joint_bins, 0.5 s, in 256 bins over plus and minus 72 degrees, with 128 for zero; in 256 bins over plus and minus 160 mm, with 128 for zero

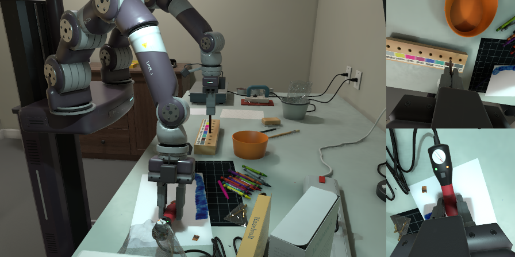R joints 31 41 13 99 -35 23 91, 409 -458 33, -1 -25 -97, -100 1 1, 28. L joints -28 32 13 84 0 50 29, 461 -25 141, 0 1 -100, 1 -100 -1, 7. Torso joints 620. Base. Camera 539 -1031 442, -13 93 -34, 99 13 -1

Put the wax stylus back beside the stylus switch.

131 127 124 127 135 132 118 50 128 128 128 128 128 128 128 11 128 128 128 128
